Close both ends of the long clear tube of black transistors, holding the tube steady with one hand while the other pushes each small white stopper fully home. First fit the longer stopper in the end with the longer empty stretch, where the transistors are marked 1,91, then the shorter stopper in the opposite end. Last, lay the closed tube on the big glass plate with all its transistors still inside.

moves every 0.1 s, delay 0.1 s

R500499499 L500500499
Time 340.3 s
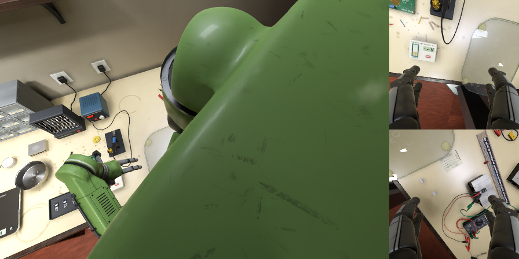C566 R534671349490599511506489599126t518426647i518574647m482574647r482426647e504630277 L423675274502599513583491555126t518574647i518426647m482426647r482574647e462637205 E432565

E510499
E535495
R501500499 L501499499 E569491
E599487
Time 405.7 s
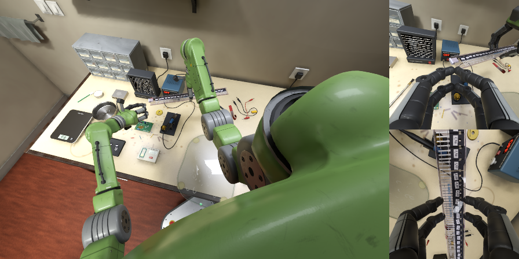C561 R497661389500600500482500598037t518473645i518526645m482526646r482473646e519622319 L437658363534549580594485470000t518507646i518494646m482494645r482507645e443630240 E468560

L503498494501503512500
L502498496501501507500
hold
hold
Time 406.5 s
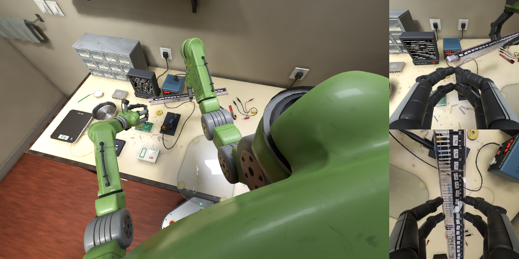C561 R497661389500600500482500598037t518473645i518526645m482526646r482473646e519622319 L437658362530552580594496467000t518507646i518494646m482494645r482507645e444631238 E468560

L495501506498495480500
L494501507498495478500
L494502507497495477500
L495501508497495477500
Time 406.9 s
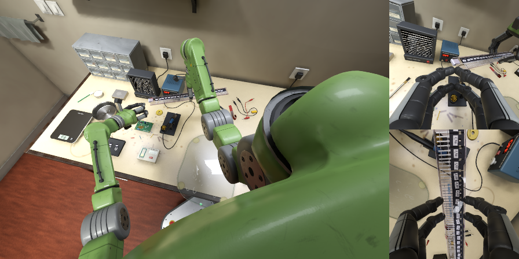C561 R497661389500600500482500598037t518473645i518526645m482526646r482473646e519622319 L435658365539545581591468474000t518507646i518494646m482494645r482507645e442630242 E468560

L495501508497494477500
L495502507498494477500t500498499
L495502507498494477500i500503499
L494502507497494478500
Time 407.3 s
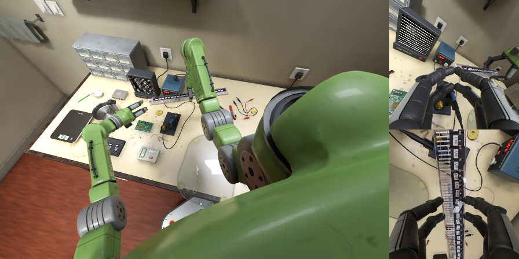C561 R497661389500600500482500598037t518473645i518526645m482526646r482473646e519622319 L433659369545534583577439482000t518507646i518494646m482494645r482507645e438629246 E468560

L495502508497495478500
L495502508498495477500m500504499
L495501507498494477500r500496499
L495502507497494477500
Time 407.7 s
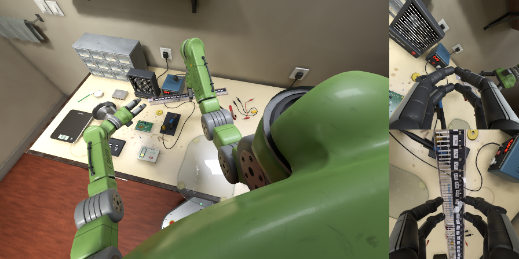C561 R497661389500600500482500598037t518473645i518526645m482526646r482473646e520622319 L431660373548519586550414491000t518507646i518494646m482495645r482508646e434629252 E468560

L496502507497495478500
L496501507498495478500
L496501507498495479500
L496501506498495482500
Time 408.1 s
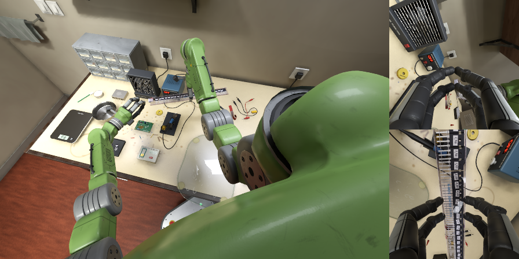C561 R497661389500600500482500598037t518473645i518526645m482526646r482473646e520622319 L429660376546509588525403496000t518507646i518494646m482495646r482507646e433629255 E468560

L497501504498496485500
Ri501452470m501451470r501550469 L499501502498497489500
L500499502499498492500
L503500501500498495500
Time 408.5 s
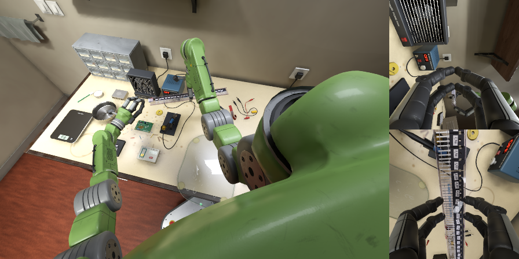C561 R497661389500600500482500598037t518473645i518526645m482526646r482473646e520622319 L428661378543502590505400500000t518507646i518494646m482495646r482507646e432629257 E468560

L506501501500499496500
L509502500
L509501500
L508500500
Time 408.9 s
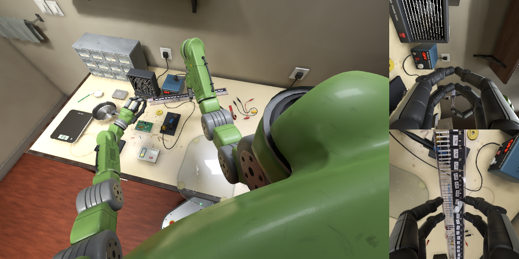C561 R497661389500600500482500598037t518473645i518526645m482526646r482473646e520622319 L431662380542500591500400500000t518507646i518494646m482495646r482507646e433629258 E468560

Ri501452470m501451470r501550469 L507499500t500497499m500503499
Ri501452470m501451470r501550469 L507499500
Ri501452470m501451470r501550469 L506499499
Ri501452470m501451470r501550469
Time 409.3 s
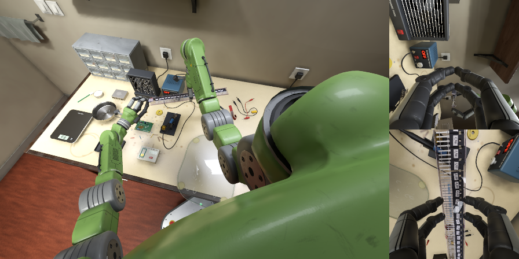C561 R497661389500600500482500598037t518473645i518526645m482526646r482473646e520622319 L433662380542500591500400500000t518506646i518494646m482494646r482507646e434630258 E468560

Ri501452470m501451469r501550469
Ri501452470m501451469r501550469
Ri501452470m501451470r501550469
Ri501452470m501451470r501550469 L502499499
R497498497i501452470m501451470r501550469 L504499499
R495498497i501452470m501451470r501550469 L506499499
R494498497i501452470m501451470r501550469 L507499499
R492498497i501452470m501451470r501550469 L509499500t500498499
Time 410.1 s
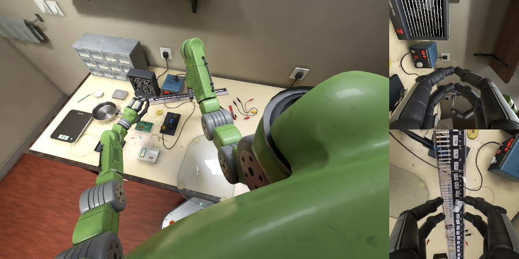C561 R497661389501600500482500598037t518473645i518526645m482527646r482473646e519622319 L434662380541500591500400500000t518506646i518493646m482494646r482507646e435630258 E468560

R491498496i501452470m501451469r501550469 L511500500
R489498496 L513500500
R488498495 L514500500i500504498
R487497495 L515500500
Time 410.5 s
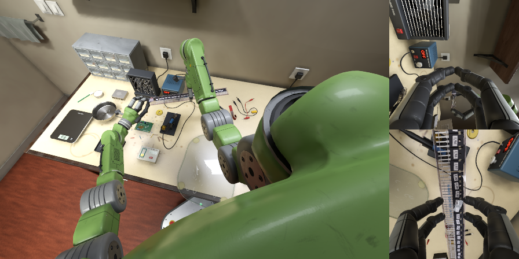C561 R497661389501600500482500598037t517473645i518526645m482527646r482473646e519622319 L434662380541500591500400500000t518507646i518494646m482494645r482507645e435630257 E468560

R487497495 L516500501
R486497495 L517500501
R485497495 L518500501m500504499
R484497494 L519500501
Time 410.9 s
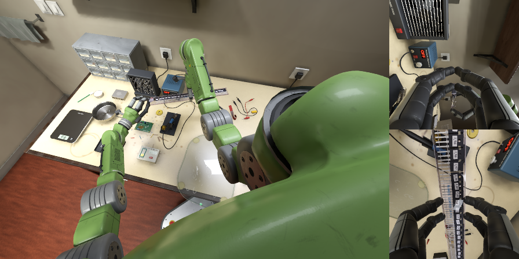C561 R497661389502600501482500598037t517473645i518526645m482527646r482473646e519622319 L435662380541500591500400500000t518507646i518494646m482494645r482508645e436630257 E468560

R484497494
Lm500505500
Lm500506500r500494500
L518501502
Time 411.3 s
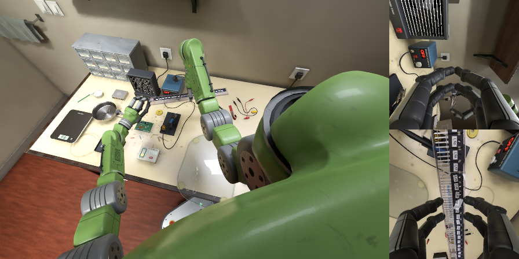C561 R496661389501600500482500598037t517473645i518526645m482527646r482473646e518622319 L436661380541500591500400500000t518507646i518494646m482491646r482510646e436630257 E468560

Lr500491498
Lm500509497
Lr500490497
Lm500510497
L502499498
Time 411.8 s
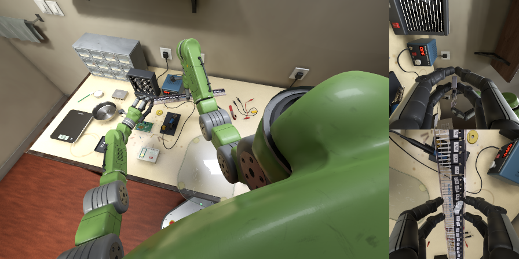C561 R493661388500600500482500598037t518473645i518526645m482526646r482473646e518622319 L439662381542500591500400500000t518507646i518494646m482491648r482511648e437630257 E468560

R499498498 L501499498
R500498498 L499499499
R501498499 L498499499r500490496
R503498499 L496499498i500503499m500510496
